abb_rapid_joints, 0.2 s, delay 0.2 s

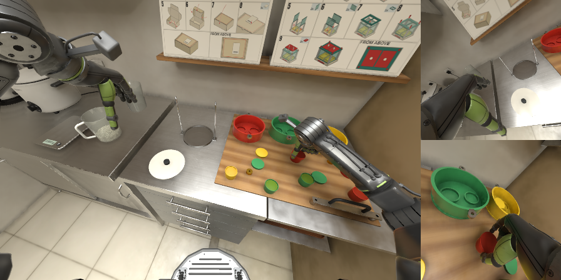R joints 42 52 -41 105 26 -104 86, 502 -383 51, 0 -1 -100, 53 -85 1, 33, tips 15 13 125, 15 79 126, 6 43 70, -10 41 62, -21 39 56. L joints 96 57 -57 121 78 -103 58, 433 228 317, 0 0 -100, -100 0 0, 96, tips 15 12 123, 21 -106 124, 4 -106 125, -13 -107 122, -28 -104 102. Torso joints 442. Base. Head 0 46. Camera 107 -3 542, 69 0 -72, 0 -100 0
T_ROB_R: MoveAbsJ [42.1,51.6,-41.0,104.8,25.9,-104.1,85.9], vmax, fine, tool0;
T_ROB_R: g_MoveTo 32.9;
T_ROB_R: Set_thumb [15.2,13.3,124.8];
T_ROB_R: Set_index [15.4,79.0,125.7];
T_ROB_R: Set_middle [6.4,43.5,69.8];
T_ROB_R: Set_ring [-10.0,40.7,62.2];
T_ROB_R: Set_little [-21.4,39.3,56.3];
T_ROB_L: MoveAbsJ [95.9,57.1,-57.2,120.7,78.5,-103.1,57.5], vmax, fine, tool0;
T_ROB_L: g_MoveTo 96.0;
T_ROB_L: Set_thumb [15.0,12.0,123.1];
T_ROB_L: Set_index [21.1,-105.6,124.2];
T_ROB_L: Set_middle [4.0,-106.2,125.3];
T_ROB_L: Set_ring [-12.5,-106.9,121.5];
T_ROB_L: Set_little [-28.1,-104.4,102.2];
Set_torso [441.9];
Set_base [0.0,0.0,0.0];
Set_head [0.0,45.8];

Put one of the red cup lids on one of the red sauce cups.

T_ROB_R: MoveAbsJ [42.1,51.5,-41.1,104.7,25.8,-104.0,86.0], vmax, fine, tool0;
T_ROB_R: g_MoveTo 38.4;
T_ROB_R: Set_thumb [15.1,8.9,124.8];
T_ROB_R: Set_index [15.4,83.6,125.8];
T_ROB_R: Set_middle [6.4,43.5,69.5];
T_ROB_R: Set_ring [-10.0,40.4,62.7];
T_ROB_R: Set_little [-20.9,39.9,55.9];
